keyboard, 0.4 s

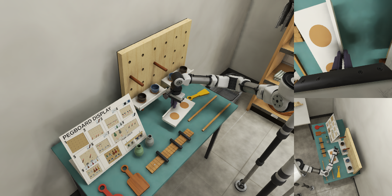R 181 983 941, 0 100 1, -79 -1 61, 8. Base. Camera 1801, 1 70 72, 100 -1 0

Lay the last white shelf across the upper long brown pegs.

> d16 r68 s41 q30 x8
